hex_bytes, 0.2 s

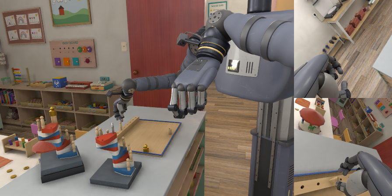R -170 435 1198, 0 100 0, -56 0 83, 19, tips 15 30 124, 24 64 126, 6 64 125, -10 40 66, -21 39 60. L 83 187 496, 0 100 0, 74 0 67, 9, tips 18 -30 106, 18 -64 107, 7 -44 74, -10 -40 66, -22 -39 59. Base. Camera 541, -1 26 96, 100 5 0

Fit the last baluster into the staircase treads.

80A7FF878800800800CBB800800800800800800800800800800800800800800800800800800800800800E6E800800800800800800800800800800800800800800800800800800
